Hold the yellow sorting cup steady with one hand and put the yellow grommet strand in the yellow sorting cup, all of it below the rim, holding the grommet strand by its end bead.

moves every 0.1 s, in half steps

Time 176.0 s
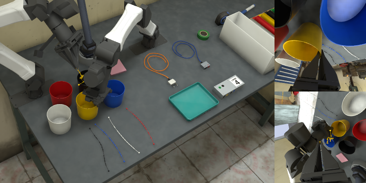C550 R473732462557575467425564518005 L484775458476587456593507464005

hold
hold
hold
hold
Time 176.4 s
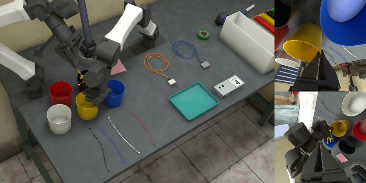C550 R473732462557575467425564518005 L484775458476587456593507464005

hold
hold
hold
hold
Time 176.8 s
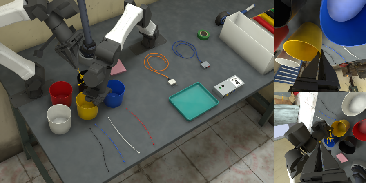C550 R473732462557575467425564518005 L484775458476587456593507464005

hold
hold
hold
hold
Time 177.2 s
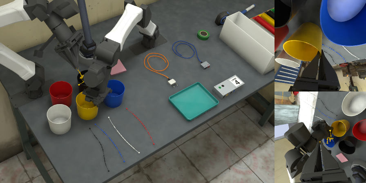C550 R473732462557575467425564518005 L484775458476587456593507464005

hold
hold
hold
hold
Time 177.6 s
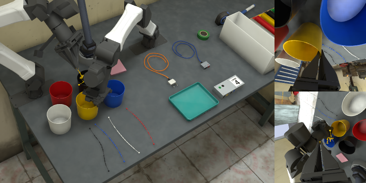C550 R473732462557575467425564518005 L484775458476587456593507464005

hold
hold
hold
hold
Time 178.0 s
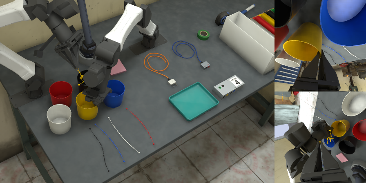C550 R473732462557575467425564518005 L484775458476587456593507464005

hold
hold
hold
hold
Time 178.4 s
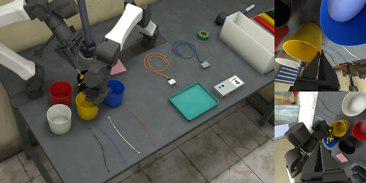C550 R473732462557575467425564518005 L484775458476587456593507464005

hold
hold
hold
hold
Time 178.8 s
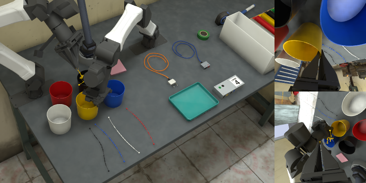C550 R473732462557575467425564518005 L484775458476587456593507464005

hold
hold
hold
hold
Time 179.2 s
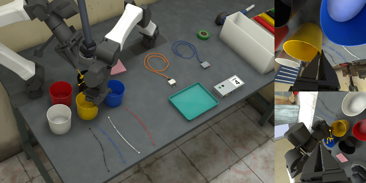C550 R473732462557575467425564518005 L484775458476587456593507464005

hold
hold
hold
hold
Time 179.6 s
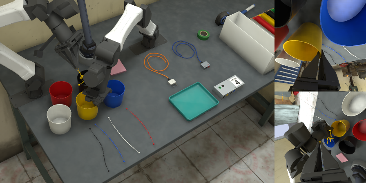C550 R473732462557575467425564518005 L484775458476587456593507464005

hold
hold
hold
hold
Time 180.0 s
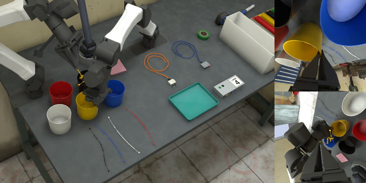C550 R473732462557575467425564518005 L484775458476587456593507464005

hold
hold
hold
hold
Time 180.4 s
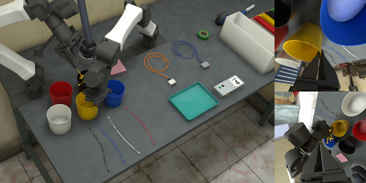C550 R473732462557575467425564518005 L484775458476587456593507464005

hold
hold
hold
hold
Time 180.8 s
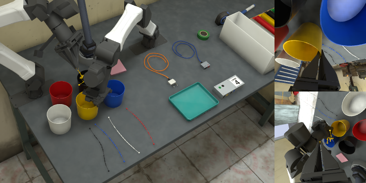C550 R473732462557575467425564518005 L484775458476587456593507464005

hold
hold
hold
hold
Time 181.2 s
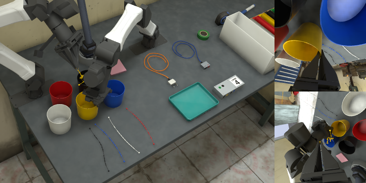C550 R473732462557575467425564518005 L484775458476587456593507464005

hold
hold
hold
hold
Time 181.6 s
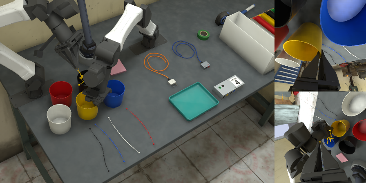C550 R473732462557575467425564518005 L484775458476587456593507464005

hold
hold
hold
hold
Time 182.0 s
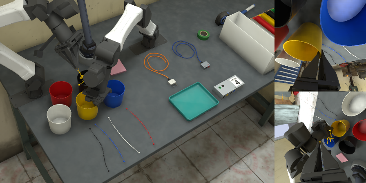C550 R473732462557575467425564518005 L484775458476587456593507464005

hold
hold
hold
hold
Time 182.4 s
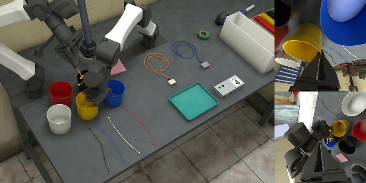C550 R473732462557575467425564518005 L484775458476587456593507464005

hold
hold
hold
hold
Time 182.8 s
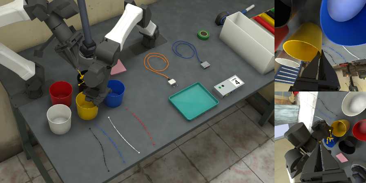C550 R473732462557575467425564518005 L484775458476587456593507464005

hold
hold
hold
hold
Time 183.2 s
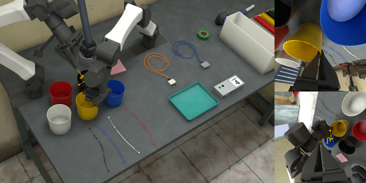C550 R473732462557575467425564518005 L484775458476587456593507464005

hold
hold
hold
hold
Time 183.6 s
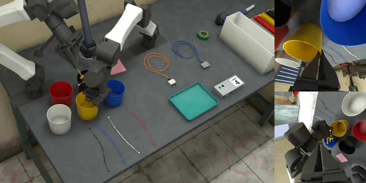C550 R473732462557575467425564518005 L484775458476587456593507464005

hold
hold
hold
R498516500502500502500
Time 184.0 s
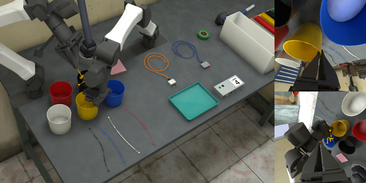C550 R473733462557575466425564518005 L484775458476587456593507464005

R500534500504500503500
R504558503509498504500
R505576503513496505500
R506590499517494506500
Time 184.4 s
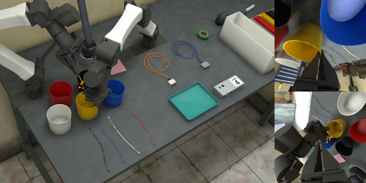C550 R473742463555579471423561521005 L484775458476587456593507464005

R509600498519492506500
R509602496521492506500
R511596498519492506500
R508588500513494505500
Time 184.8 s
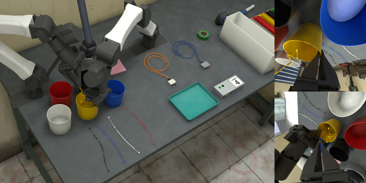C550 R475759462552584483420555524005 L484775458476587456593507464005

R504578501
R502568502
R502558500
R504548499
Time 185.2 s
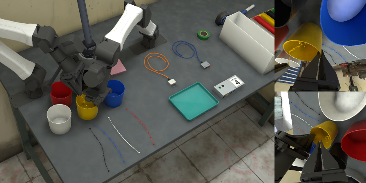C550 R475770462552584484419554525005 L484775458476587456593507464005

R504536499
R504522499
hold
hold
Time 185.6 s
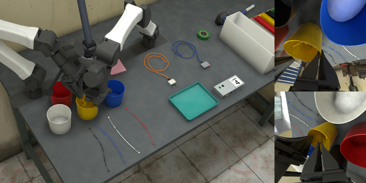C550 R476773462552584484420554525005 L484775458476587456593507464005

hold
hold
hold
hold
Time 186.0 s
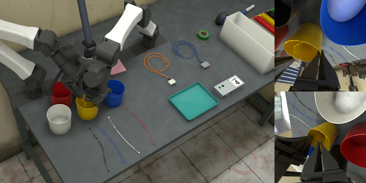C550 R476773462552584484420554525005 L484775458476587456593507464005

hold
hold
hold
hold
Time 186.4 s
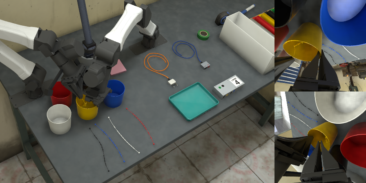C550 R476773462552584484420554525005 L484775458476587456593507464005

hold
hold
R504510501502500498500
R510516500505502497500
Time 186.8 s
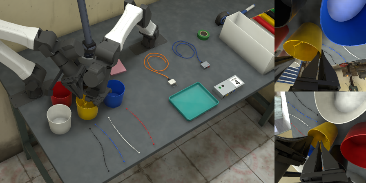C550 R476774462552584485420554525005 L484775458476587456593507464005

R514522501505502495500
R515520499506502493500
R513520498
R509516498505500497510
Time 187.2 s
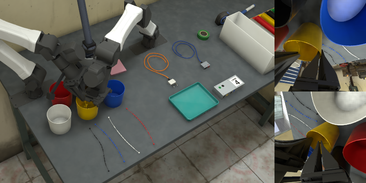C550 R479777462555583487422556527005 L484775458476587456593507464005

R506512499502500498508
hold
R500504500
R498500500
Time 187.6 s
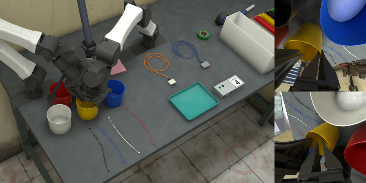C550 R479778462555582487422556528013 L484775458476587456593507464005

R494488501
R489470502
R485444503
R481424502
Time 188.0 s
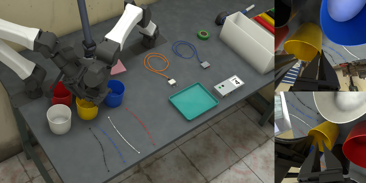C550 R477773462555583487422556528013 L484775458476587456593507464005

R474408505500500498500
R468402508 L498498498500500500522
R466404507
R466414505
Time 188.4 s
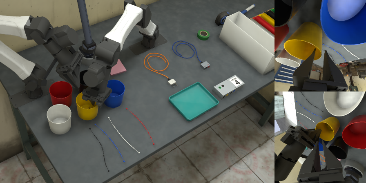C550 R472757463555583487422556528013 L484774458476587456593507464027

R474432505
R481448504 L500498500
R489466504 L500482500500500500500
L500464502
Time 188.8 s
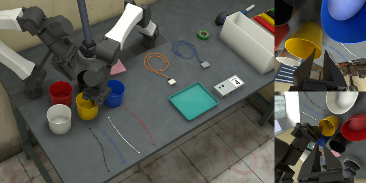C550 R469749463555582488422556528013 L484773458476587456593507464027

L508438510
L522422523
L550426547
L576434566
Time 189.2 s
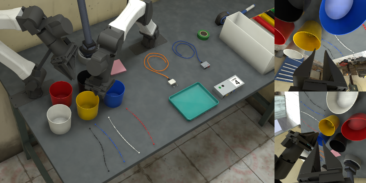C550 R469749463555582488422556528013 L489761462476587456593507464027

L589446575
L583462572
L564476558
L544488544
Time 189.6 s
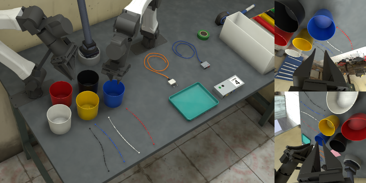C550 R469749463555582488422556528013 L502755474477587456593507464027

L525494526
hold
hold
hold
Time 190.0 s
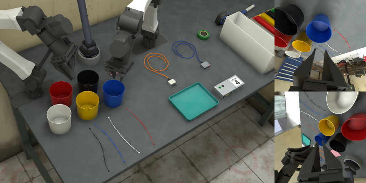C550 R469749463555582488422556528013 L504755476477587457593507464027

hold
L502494500
hold
hold
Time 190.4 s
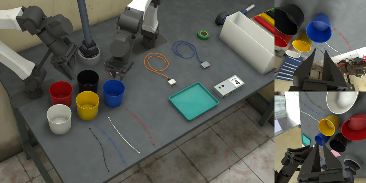C550 R469749463555582488422556528013 L504755476477587457593507464027

hold
hold
hold
hold
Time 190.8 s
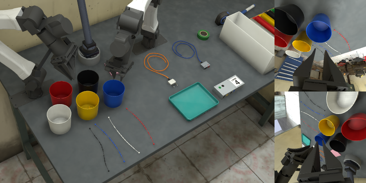C550 R469749463555582488422556528013 L504755476477587457593507464027

hold
hold
hold
hold
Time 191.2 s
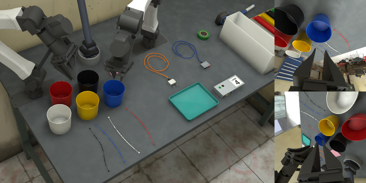C550 R469749463555582488422556528013 L504755476477587457593507464027

hold
hold
hold
hold
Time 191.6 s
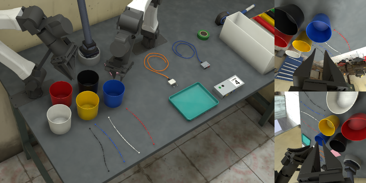C550 R469749463555582488422556528013 L504755476477587457593507464027

hold
hold
hold
hold
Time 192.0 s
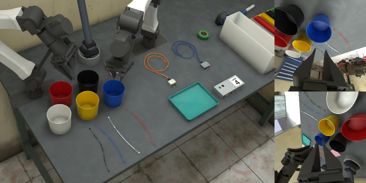C550 R469749463555582488422556528013 L504755476477587457593507464027

hold
hold
hold
hold
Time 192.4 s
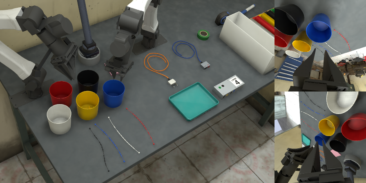C550 R469749463555582488422556528013 L504755476477587457593507464027

hold
hold
hold
hold
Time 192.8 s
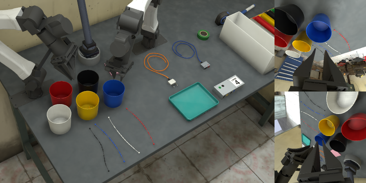C550 R469749463555582488422556528013 L504755476477587457593507464027

hold
hold
hold
hold
